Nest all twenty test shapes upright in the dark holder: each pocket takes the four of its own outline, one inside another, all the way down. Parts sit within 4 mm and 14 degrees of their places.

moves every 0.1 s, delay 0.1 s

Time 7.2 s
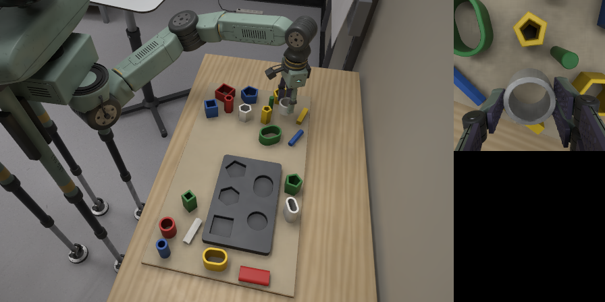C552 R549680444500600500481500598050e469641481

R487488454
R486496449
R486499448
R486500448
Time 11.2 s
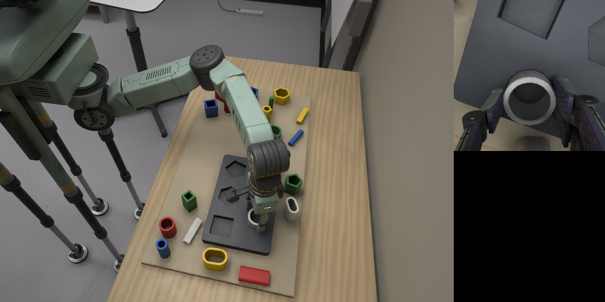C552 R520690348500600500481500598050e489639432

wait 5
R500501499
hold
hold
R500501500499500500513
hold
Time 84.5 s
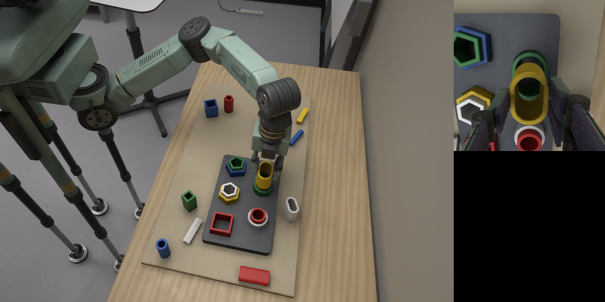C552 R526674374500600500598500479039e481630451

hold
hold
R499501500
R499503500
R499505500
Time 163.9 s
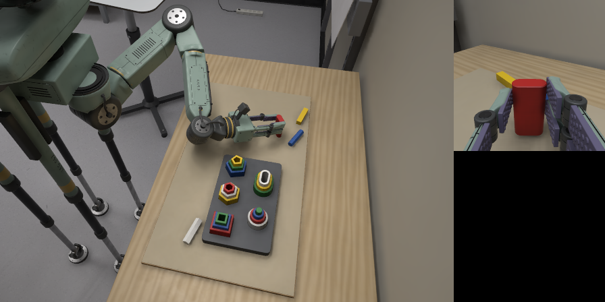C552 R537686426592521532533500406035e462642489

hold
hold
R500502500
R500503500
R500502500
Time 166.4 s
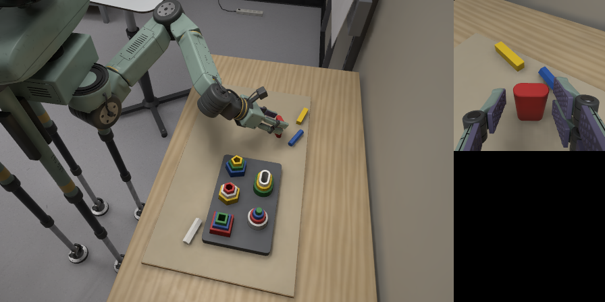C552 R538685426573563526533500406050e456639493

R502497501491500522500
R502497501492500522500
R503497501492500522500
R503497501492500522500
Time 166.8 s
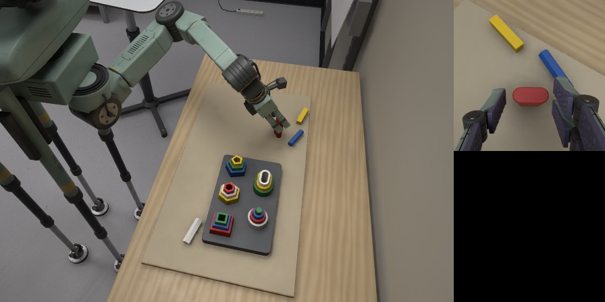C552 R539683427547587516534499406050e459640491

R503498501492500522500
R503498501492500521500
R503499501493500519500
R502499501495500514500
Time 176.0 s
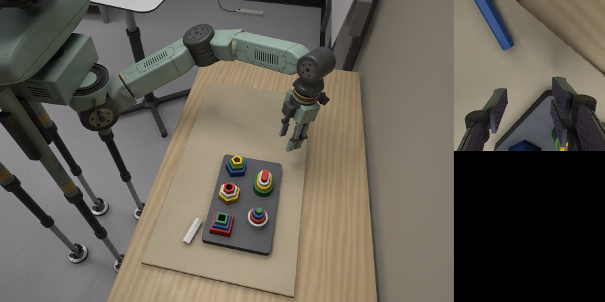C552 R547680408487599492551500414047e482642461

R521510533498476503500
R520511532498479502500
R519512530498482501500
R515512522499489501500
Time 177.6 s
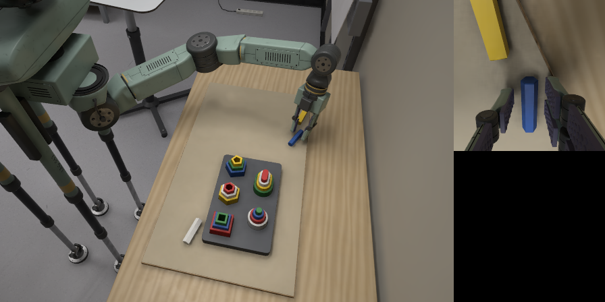C552 R559695426487598484578500437033e483650465

hold
hold
hold
R500500500500500500477
hold
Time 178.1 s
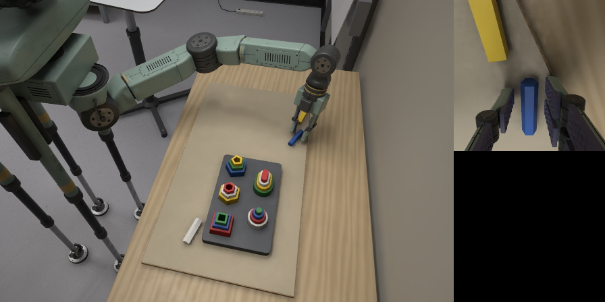C552 R559695426487598484578500438033e483650465

hold
hold
hold
hold
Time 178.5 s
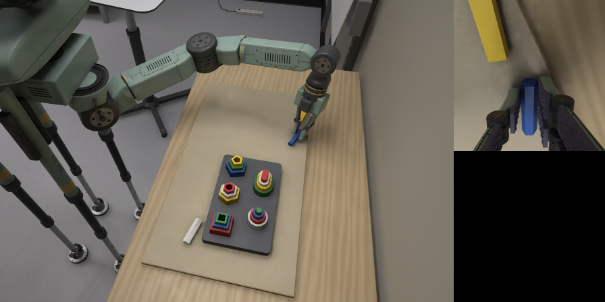C552 R559695426487598484578500438018e483650465

hold
hold
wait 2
R500493500501500499500
R500486501502501498500
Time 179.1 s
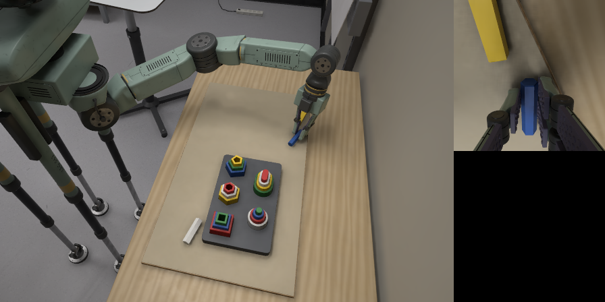C552 R559695426487598484578500438017e483650465

R498484501506503495500
R497487502511505491500
R496489503515506488500
R494489503516507485500e486482514
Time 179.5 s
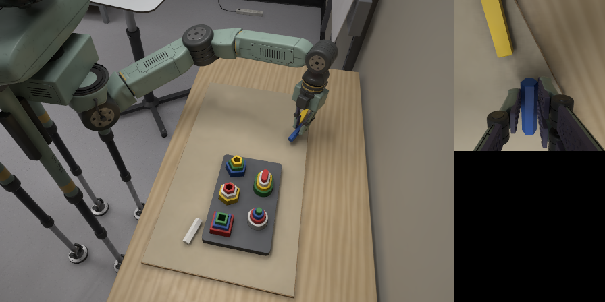C552 R558689426497600497575500433017e480645467

R492491503516508484500
R491493504516508484500
R490495504516507484500e483486515
R490495504515507483500e486496516
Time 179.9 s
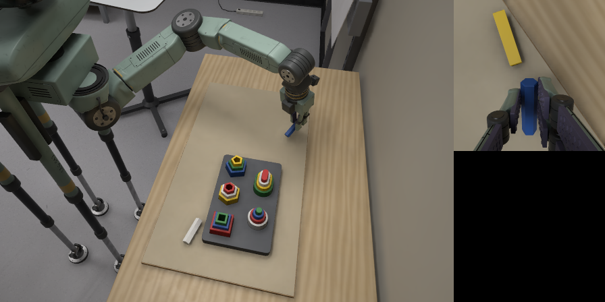C552 R554685428523595520566500425017e473637474

R490496504514508483500e487502517
R490498504514508483500e489507517
R490498504514507481500e488503515
R490499504513507481500e487498512
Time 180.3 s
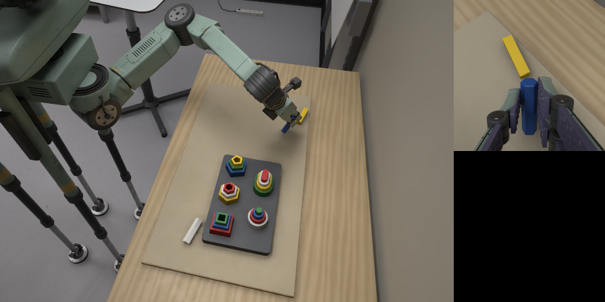C552 R550684430551579535557500418017e467637481

R489499503513507482500e490507514
R489499503512508481500e491511514
R490500503511507480500e490505512
R490500503511507479500
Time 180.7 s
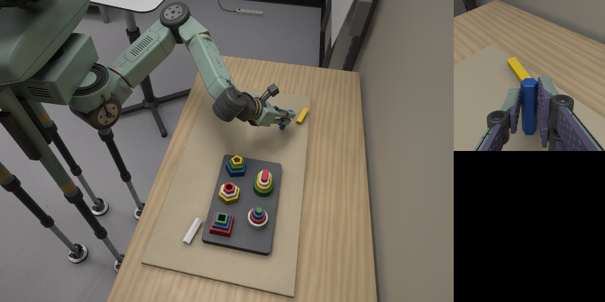C552 R545683431575553540547500412017e462639488

R489500503510507481500
R489502503508506484500
R491505502505504489500
R493507502503502493500
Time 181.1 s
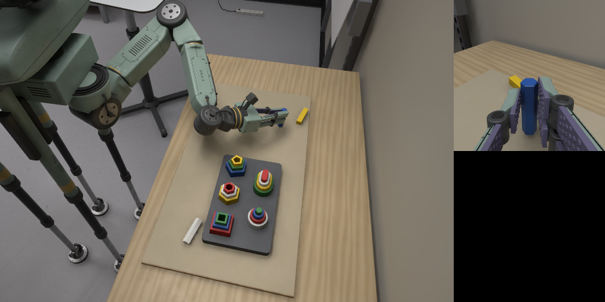C552 R540684433590524536537500407017e458640491

R496505501
hold
R500500500500500500500
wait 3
R500502500
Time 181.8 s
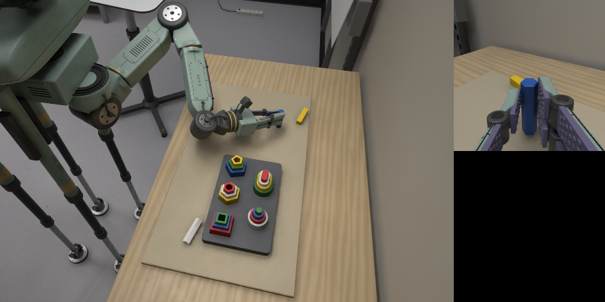C552 R539686433591521536537500407017e458641492

R500505500501500501500
R500505500
R500503500
hold
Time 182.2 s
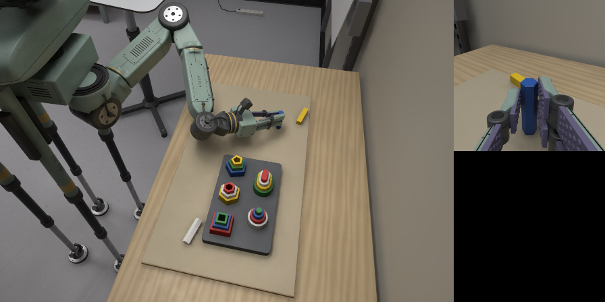C552 R539687433591521536537501407017e459641491

hold
R501501500500500500515
hold
hold
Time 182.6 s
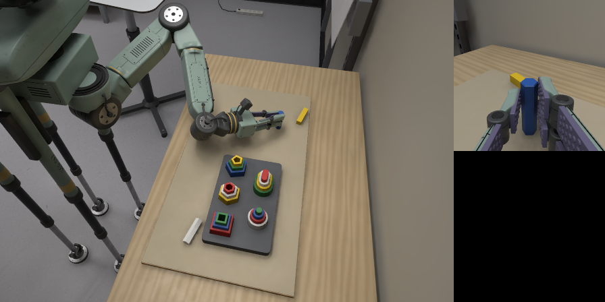C552 R539687433591521536537501407018e459641491

hold
hold
hold
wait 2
R500499500498499504500
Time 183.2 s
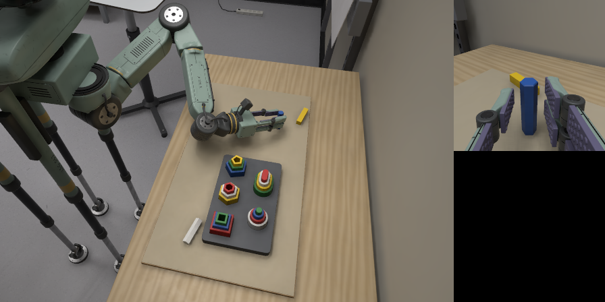C552 R539688433591521536537501407032e459641491

R500498500496497508500
R501496500494494513500
R502496499492492518500
R502496499490491520500e504495495
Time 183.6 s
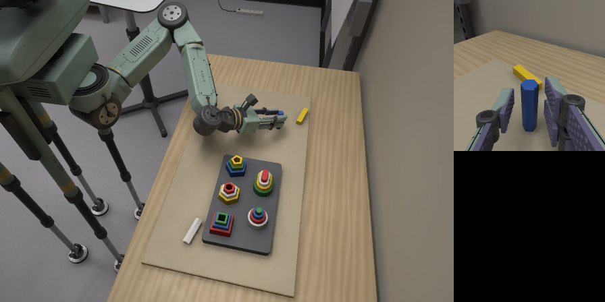C552 R539686433584537540543501410032e459641491

R501496500488491520500
R502495500487491520500
R502495500487491520500
R502496500486491519500
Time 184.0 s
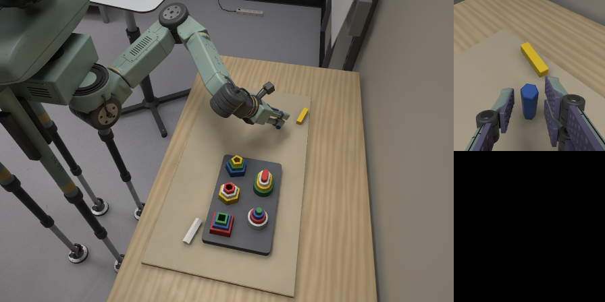C552 R540684433562567541554500416032e461640489

R503497500486491519500
R503497501485491518500
R502497502484491518500
R502498502484491517500e505498494
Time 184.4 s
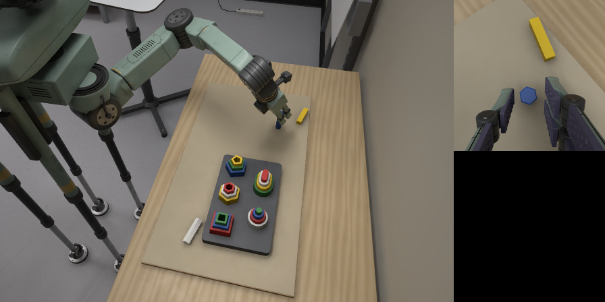C552 R541683433535589530565500424032e465642486

R503498502484491516500e505493492
R503497502484491515500
R502498502485492513500e506503495
R502499503488494510500e502498497
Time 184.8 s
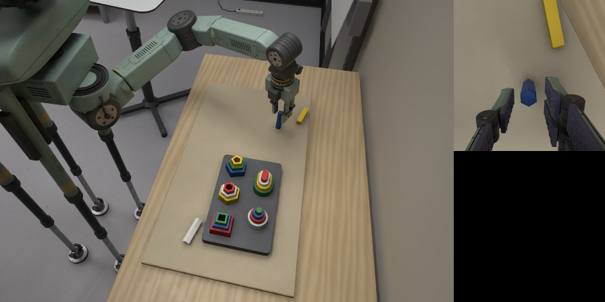C552 R542682434508599509575500434032e468642483

R501499502492496506500
hold
hold
R500500500500500500500
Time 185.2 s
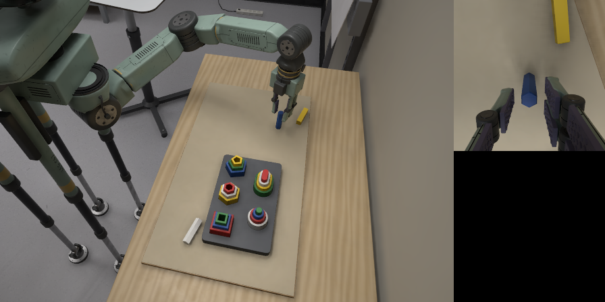C552 R543682434500600500578500438032e469642482

hold
R500500500500500500476
hold
hold
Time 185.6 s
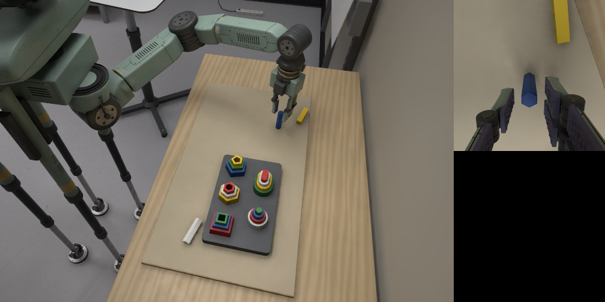C552 R543682434500600499578500438031e469643482

hold
hold
hold
hold
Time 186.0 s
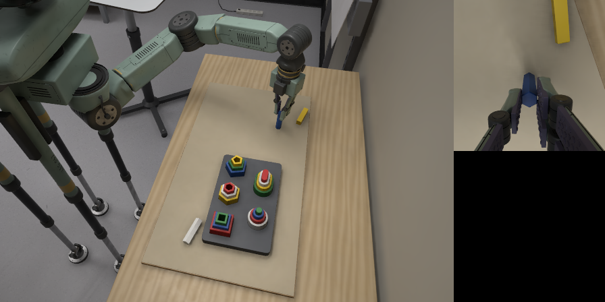C552 R543682434500600500578500438015e469643482

hold
hold
hold
R500492500
R500484499
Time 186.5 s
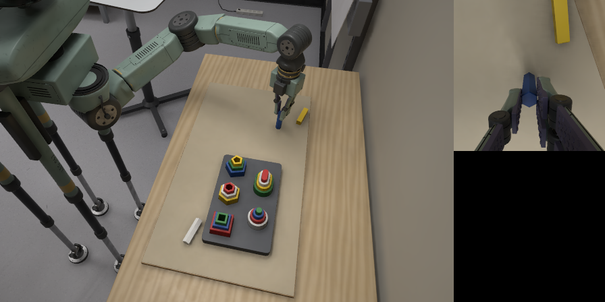C552 R543681434500600500578500438015e469643482

R496475494500501500500
R492471487500503500500
R486474476500506500500
R480481466500509500500
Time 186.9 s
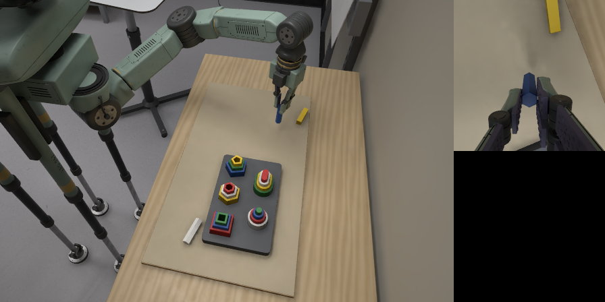C552 R540670430500600499576499435015e469637479

R477488460500510500500
R476493458500511501500
R475495457500512501500
R475495458500512501500
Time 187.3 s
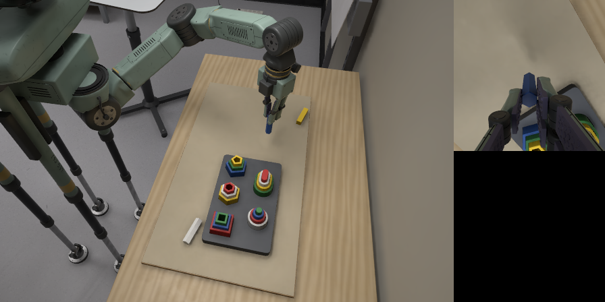C552 R530665413500600500565500424015e470633475

R476495459500511500500
R475494457499511500500
R475494457499511500500
R476495459500512501500
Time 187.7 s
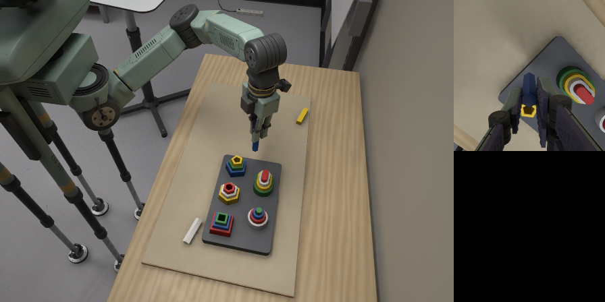C552 R518663394500600500551500414015e473630469

R476495459500512501500
R476495459499511500500
R477496461499508500500e509497476
R479499464500506500500e509499476
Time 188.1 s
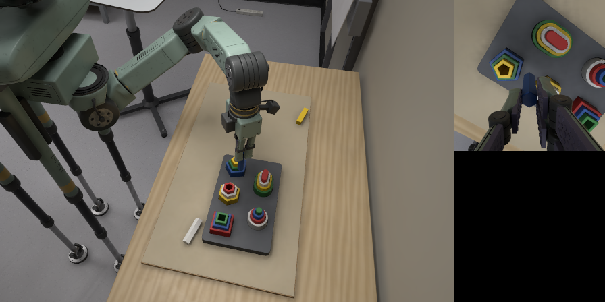C552 R508661376500600500535500406015e477627458

R485503474500504500500e507500483
R492506485e504501492
R496505494e502501497
R499502498
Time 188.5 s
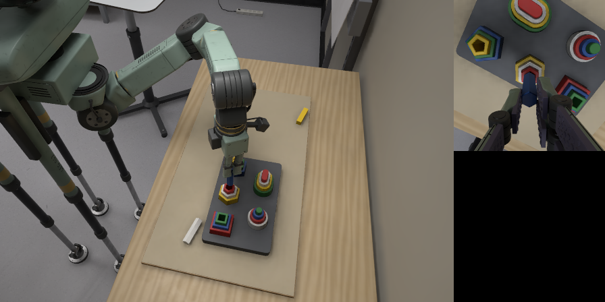C552 R502662366500600500531500405015e480627450

hold
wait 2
R500502501500501501500
R499505501499501501500
R499506500
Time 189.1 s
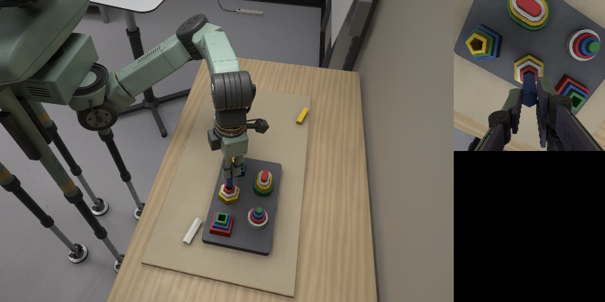C552 R501662366499600500530500405015e480627450

R500505500
R500505500500501500500
R500506500
R500506500
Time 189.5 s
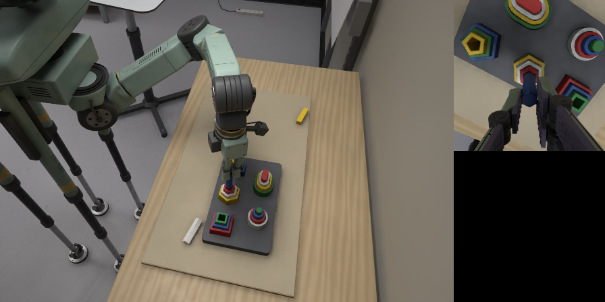C552 R501665366499600499529500404015e481629451

R500506500
R500505500
R500505500
R500506500
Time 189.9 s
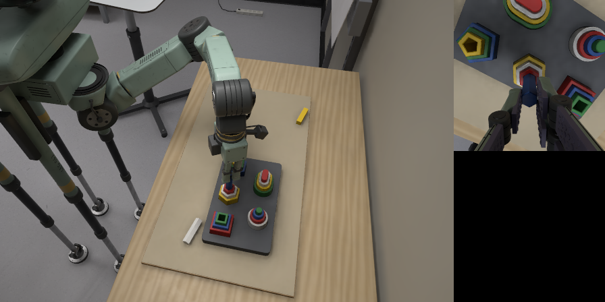C552 R501668366499600499529499404015e481630452

R500506500
R500505500
R500505500
R500506500
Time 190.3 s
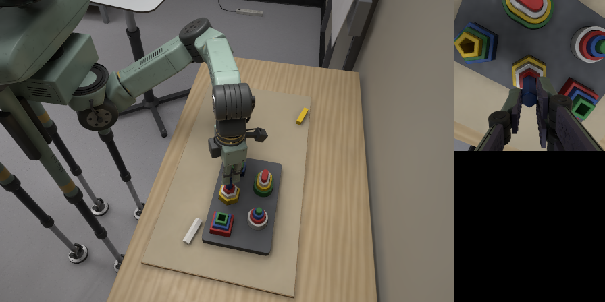C552 R501670366499600499529499404015e482631452

R500506500
R500506500
R500505500
R500505500
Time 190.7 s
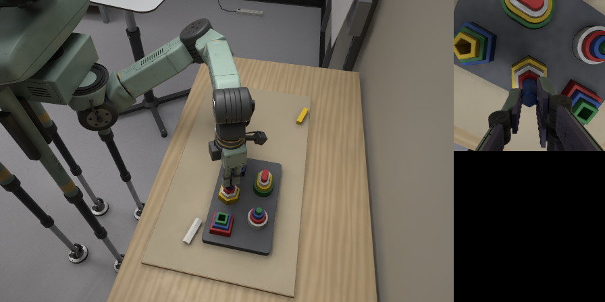C552 R501673366499600499529499404015e482632453

R500506500
R500506500
R500505500
R500505500
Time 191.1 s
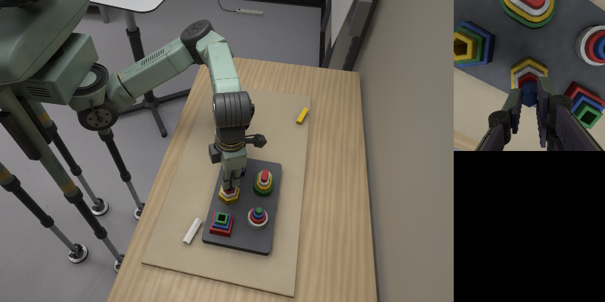C552 R501675366499600499529499404015e482633453

R500506500
R500506500
R500505500
R500505500
